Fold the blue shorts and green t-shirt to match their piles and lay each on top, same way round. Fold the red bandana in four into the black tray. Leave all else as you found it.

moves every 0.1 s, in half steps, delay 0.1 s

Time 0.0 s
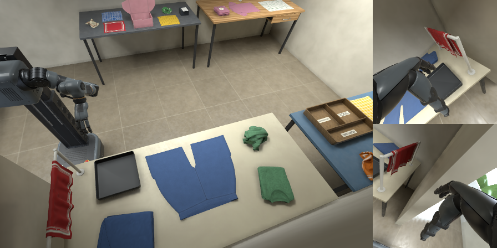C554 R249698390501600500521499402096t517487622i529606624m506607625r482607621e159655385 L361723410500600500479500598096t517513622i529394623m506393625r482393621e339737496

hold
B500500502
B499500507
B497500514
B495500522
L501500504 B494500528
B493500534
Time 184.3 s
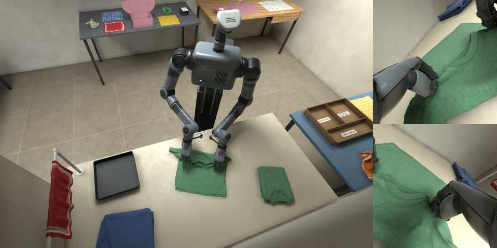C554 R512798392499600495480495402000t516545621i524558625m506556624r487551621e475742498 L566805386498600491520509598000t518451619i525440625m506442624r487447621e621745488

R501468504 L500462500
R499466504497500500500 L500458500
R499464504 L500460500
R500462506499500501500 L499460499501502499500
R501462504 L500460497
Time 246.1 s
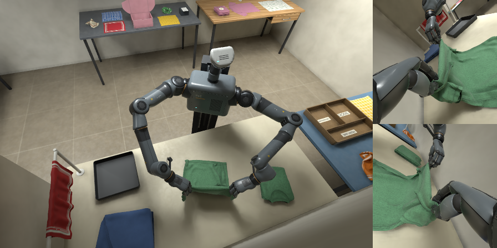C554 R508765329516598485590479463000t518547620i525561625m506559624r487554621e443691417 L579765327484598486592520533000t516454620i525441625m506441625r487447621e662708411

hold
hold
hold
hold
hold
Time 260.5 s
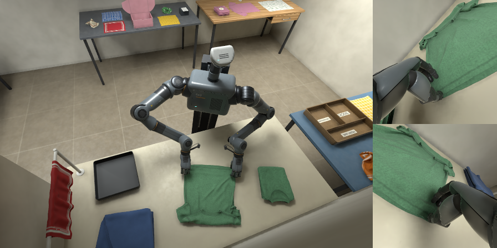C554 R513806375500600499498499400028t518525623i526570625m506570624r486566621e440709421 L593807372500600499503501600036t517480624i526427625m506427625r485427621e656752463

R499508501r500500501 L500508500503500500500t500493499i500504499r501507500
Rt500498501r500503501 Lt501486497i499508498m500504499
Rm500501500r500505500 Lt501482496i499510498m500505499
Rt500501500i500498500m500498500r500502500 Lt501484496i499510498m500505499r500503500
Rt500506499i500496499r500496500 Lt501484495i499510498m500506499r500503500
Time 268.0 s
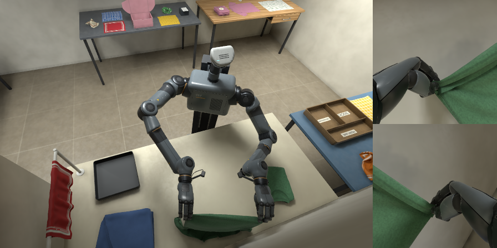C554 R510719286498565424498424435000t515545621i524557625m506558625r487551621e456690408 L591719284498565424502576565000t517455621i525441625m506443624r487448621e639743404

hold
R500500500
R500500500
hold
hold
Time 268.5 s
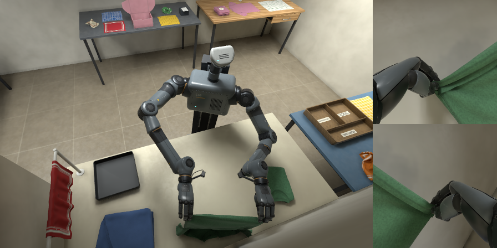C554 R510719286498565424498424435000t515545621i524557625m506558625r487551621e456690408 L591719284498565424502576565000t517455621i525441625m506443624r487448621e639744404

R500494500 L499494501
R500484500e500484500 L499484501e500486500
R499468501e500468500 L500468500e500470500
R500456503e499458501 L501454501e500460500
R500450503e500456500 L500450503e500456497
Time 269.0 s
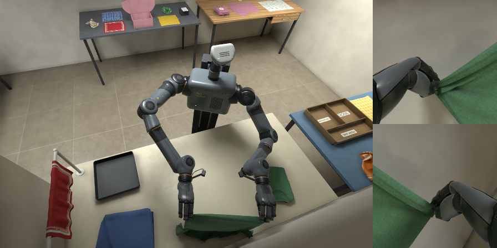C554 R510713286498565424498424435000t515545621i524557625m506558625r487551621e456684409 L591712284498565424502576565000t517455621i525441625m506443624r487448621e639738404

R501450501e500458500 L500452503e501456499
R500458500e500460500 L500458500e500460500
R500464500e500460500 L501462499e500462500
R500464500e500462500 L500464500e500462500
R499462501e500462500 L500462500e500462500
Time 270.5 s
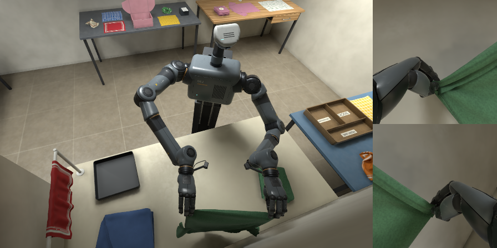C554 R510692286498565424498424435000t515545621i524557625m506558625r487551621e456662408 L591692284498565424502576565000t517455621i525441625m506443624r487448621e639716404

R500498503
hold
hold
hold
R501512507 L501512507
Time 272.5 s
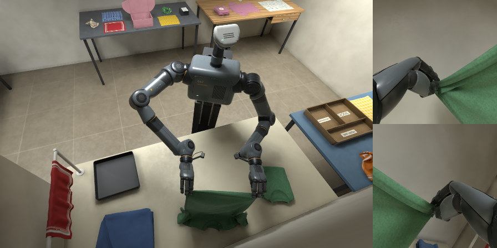C554 R511728316498568426498426432000t515545621i524557625m506558625r487551621e445676415 L592727314498568426502574567000t517455621i525441625m506443624r487448621e642735438

R500542548503500500500e490516510 L500542548e502512552
R502544549e490518510 L500542548503500500500
R502538547503500500500 L502538547503500500500
R500542548 L502542547
R500540548503500500500 L502540547503500500500
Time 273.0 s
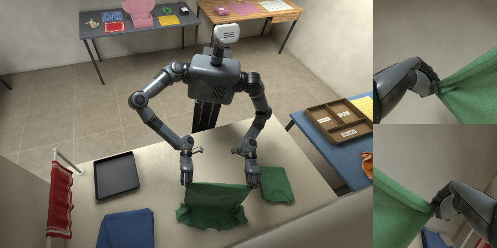C554 R512739330498569428498428431000t515545621i524557625m506558625r487551621e443681418 L592739327498569428502572569000t517455621i525441625m506443624r487448621e641737453

R502540547503500500500 L502540547
R502542547506500500500e496516507 L500540545504500501500
R502542544506500500500e497514506 L502542544506500500500
R503540542507500499500e496514507 L503542542508500500500
R502542544510500499500 L502544544511500500500
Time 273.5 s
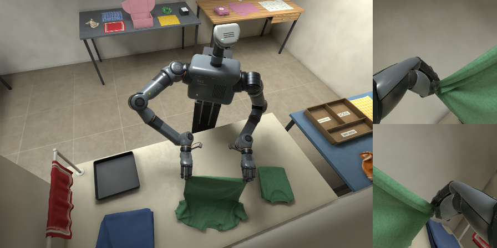C554 R512751343498573431498431427000t515545621i524557625m506558625r487551621e442687421 L592751340498573431502569573000t517455621i525441625m506443624r487448621e638737468

R500542545511500500500 L500544542511500500500e504488535
R500542545510500501500 L500542542510500499500e503488534
R502542544510500501500 L500542542510500499500e500488534
R503542542511500500500 L502544544511500500500e499488535
R502544544511500500500 L502544544511500500500e497488534
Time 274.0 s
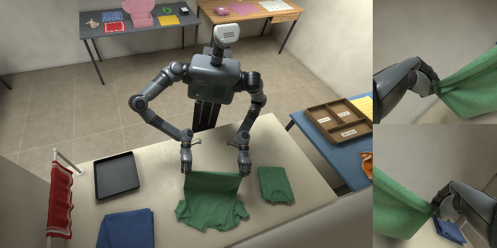C554 R512763355498579439498439421000t515545621i524557625m506558625r487551621e441692423 L593763352498579439502561579000t517455621i525442625m506443624r487448621e639734478

R500542542510500499500 L500542542510500501500e497488534
R499540544510500499500 L500540542510500501500
R500540545511500500500 L502540544510500499500
R503540545511500500500 L502540544510500499500
R503538545508500500500e503518506 L500540545511500500500
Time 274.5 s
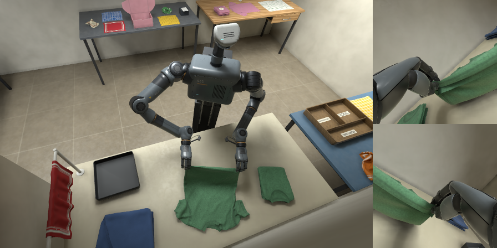C554 R513775368499585447497447415000t515545621i524557625m506558625r487551621e440697426 L593775365499585447502553585000t517455621i525442625m506443624r487448621e637731487

R502538547508500500500e503516506 L502538547511500500500
R502536547511500500500e500516508 L502538547511500500500
R500536548517500500500e497512509 L502536547517500500500
R502534547523500500500e494506509 L502534547521500498500
R502534547525500500500e494502509 L502534547524500498500
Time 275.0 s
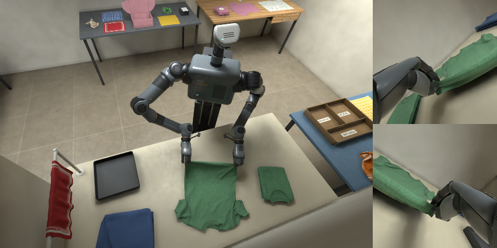C554 R513786381499591459497459409000t515545621i524557625m506558625r487551621e440701428 L593786379499591460502540591000t517455621i525442625m506443624r487448621e638726493

R500532548527500498500e496500507 L500534548525500500500
R500530548527500498500e496498504 L502532549527502498500
R502530549525500500500 L502530549527502498500
R502530549525500500500 L500530551527500498500
R500528548525500500500 L500528548525500500500
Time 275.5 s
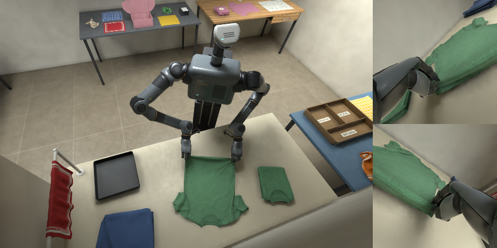C554 R514795395500599483497483401000t515545621i524557625m506558625r487551621e439702430 L593795393499599483503517599000t517455621i524442625m506443624r487448621e644721493

R500522540521500498500 L502522538520500500500
R499514527514500500500 L500516525514500500500
R500506514 L500508514
R501502504503500500500 L500502503503500500500
L500500500e506500494
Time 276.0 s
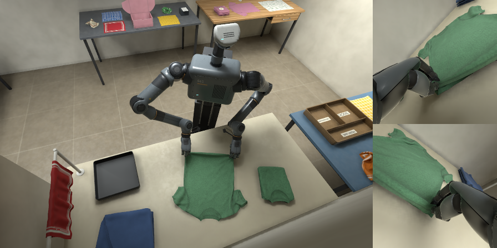C554 R514799402500600495497495400000t515545621i524557625m506558625r487551621e439703431 L594799400499600494503506600000t517455621i524442625m506443624r487448621e646720492

Re503496494 Le506500494
hold
hold
hold
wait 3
R499502493503500500500 L500502494501500499500
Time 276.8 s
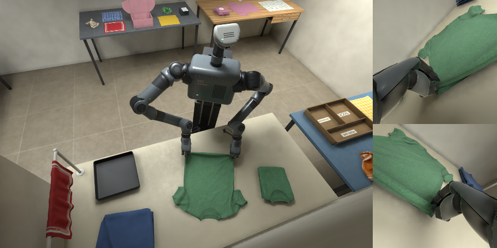C554 R514799402500600495497495400000t515545621i524557625m506558625r487551621e439702430 L594799400499600495503505600000t517455621i524442625m506443624r487448621e647720492

R498506484 L500506486504500499500
R498512482506500500500 L500512483508500500500
R498516482511500500500 L500514483511500500500
R498514484511500500500 L500514486510500499500
R500514489508500500500 L500514492508500500500
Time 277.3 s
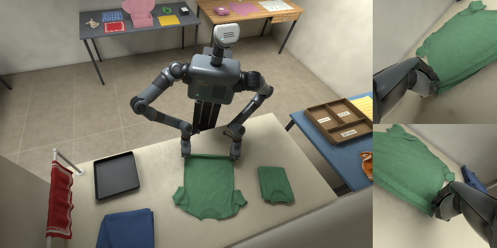C554 R513801398500600501497501400000t515545621i524557625m506558625r487551621e440701429 L594801396500600501503499600000t517455621i524442625m506443624r487448621e648723485

R500516494506500500500 L500516497506500500500
R500516503e507502493 L499516501
R499514510e504506499 L499512507
R499510513494500500500 L500510514494500500500
R502504518493500501500 L502506518
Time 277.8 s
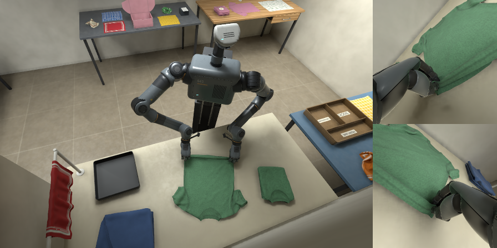C554 R513806399500600504497504400000t515545621i524557625m506558625r487551621e441703428 L594805396500600504503496600000t517455621i524442625m506443624r487448621e647725485

R502502521494500500500 L502502521494500500500
R500502520 L500500517
R499500513497500500500 L500502514497500500500
R500500506
hold
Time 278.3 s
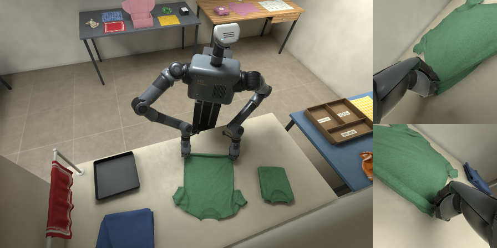C554 R513806403500600500497500400000t515545621i524557625m506558625r487551621e441705431 L594806401500600500503500600000t517455621i524442625m506443624r487448621e646723490

hold
hold
R500502503
R500502506t505521489i499484493m500491496r500503500 L500498503t504479489i499516493m500506497r500497500
R500502506t502501499i500497498m500500499r499508500 L500498506t501499499i500503498m500498500r499491500
R500500506t501486502i501507500m500506500r499510499 L501500507501500501500t500514503i501494500m500493501r499489500
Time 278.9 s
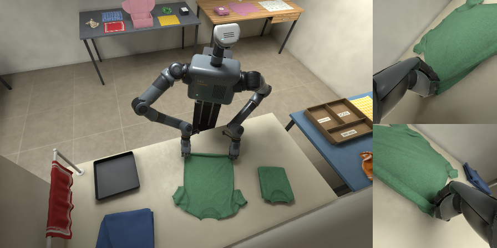C554 R514806404500600500497500400000t515544621i524557625m506559625r487554621e441706431 L594806401500600500503500600000t517456621i525442625m506443624r487445621e646722490

R499500507t501483502i501508500m500507499 L501500507t500517503i501493500m500492501r499491500
R499500507501498499500t501488503i500503501m500502500r500503500 L500500506t500514503i500497501m500497501r500498500
R501500507t501491501i500505500m500504500r499506501 L500500506t500509501i500495500m500496500r500495500
R500500506t500491500i501508500m500508500r499511501 L501500507t500509500i501492500m500492500r499491500
R501500507t500490500i501511500m500511500 L501500507t500510500i501490500m500490500r499489500
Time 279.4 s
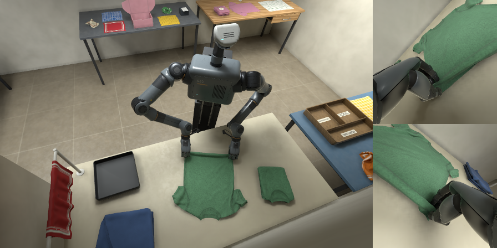C554 R513806406501600500498500400022t517527624i525566625m506566624r486565621e440706432 L594806403500600500503500600023t517473624i525434625m506434625r486434621e646721491

R501500507m500508500r499509500 L500500508i501492500m500492500r499492500
R500500508t500496500e504498496 L499500507t500504500
R499500507i500501500e503498494 L500500506e504496499
R500500506e501500499 L500500506
Re501502501
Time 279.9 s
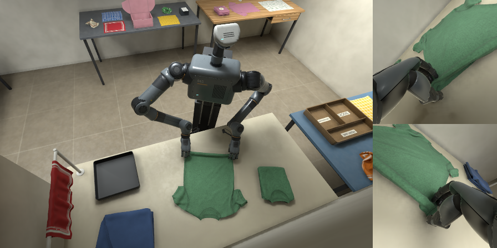C554 R514806407501600500498500400038t517520624i526574625m506574624r485574621e440706431 L594806405500600500503500600038t517480624i526426625m506426625r485426621e646720492

hold
hold
hold
R500496508t500497500i500502500m500502500r500503500 L499498510t500502500i500498500m500498500r500498500
R502490516500502503500t500496500i500504500m500504500r500504500 L500492517t500504500i500496500m500496500r500496500
R500484514 L502486516
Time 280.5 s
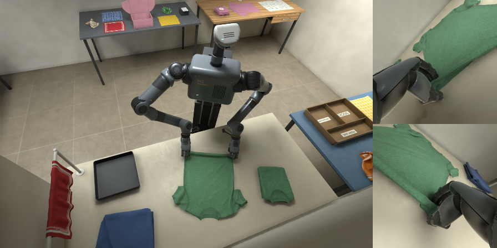C554 R514805409500600500497500400041t517518624i526576625m506576625r485576621e440706432 L594805407500600500503500600041t517482624i526424625m506424625r485424621e646719494

R500478506 L501482507
R500474500 L500478500
R501472496 L500474497
R500468494 L500468494
R500464494e491476494 L501464493
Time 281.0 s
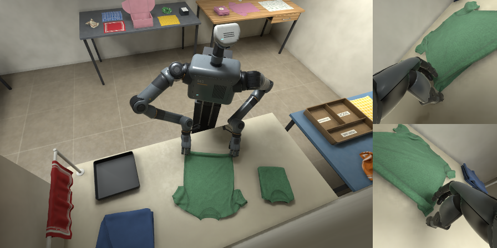C554 R514798409499600500497500400045t517516623i526578625m506578625r485578621e438702433 L594798407500600500503500600046t517484624i526422625m506422625r485422621e648716495

R500460492e491472492 L501460490
R500460486e491472494 L500458489
R500468486e491478497 L500466489
R499478490e494484497 L500476492
R500488494 L500486494
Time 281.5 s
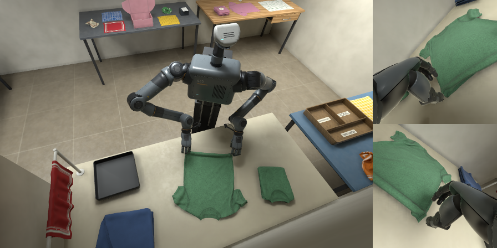C554 R513789407499600500497500400045t517516623i526578625m506578625r485578621e436696431 L594789404500600500503500600046t517484624i526422625m506422625r485422621e651714493

hold
hold
R501500501
L499502499
R501510496496500499500 L500510492494500500500
R501522490490500499500 L500522483489500500500
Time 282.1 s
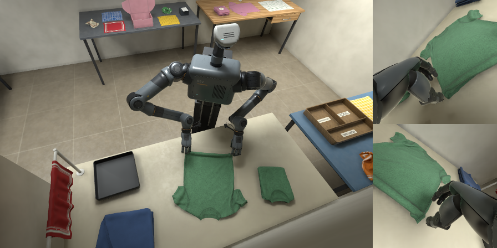C554 R514789406500600499497499400045t517516623i526578625m506578625r485578621e436697431 L594789403500600499503501600046t517484624i526422625m506422625r485422621e651714493

R503534489484500499500 L498534479486498500500
R503544489482500502500 L497542480483498500500e468524510
R501550493484498502500 L497548486483500500500e466522512
R501548499487498499500 L499550496487500501500
R501540501 L500540500
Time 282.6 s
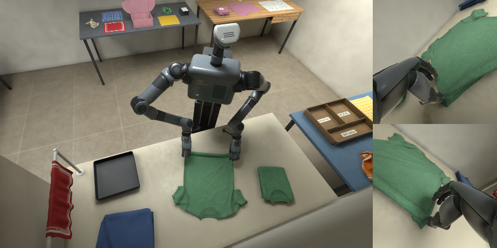C554 R514801403500599485498485401045t517516623i526578625m506578625r485578621e440707432 L594801399500599485502515599046t517484624i526422625m506422625r485422621e642721496

R500528500e511514497 L499526501
L500514500
R499504499
hold
hold
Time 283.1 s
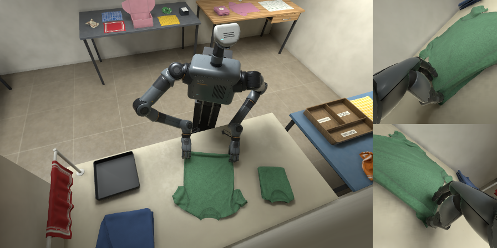C554 R514805403500599484498484401045t517516623i526578625m506578625r485578621e442709432 L594805399499599484502516599046t517484624i526422625m506422625r485422621e640722496

hold
L500502500
R500502500
L499502499
R500502500
